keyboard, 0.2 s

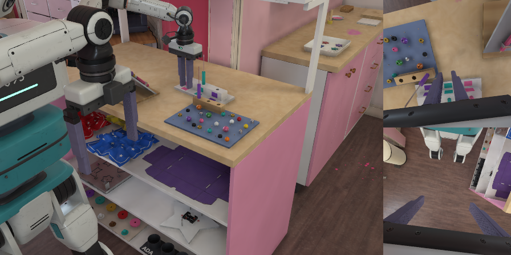R -175 430 613, 0 100 0, 55 0 84, 128. L -28 587 1278, 1 100 1, -74 0 67, 24. Base. Camera 665, -1 52 85, 100 1 0

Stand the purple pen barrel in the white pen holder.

L> a5 s36 q2
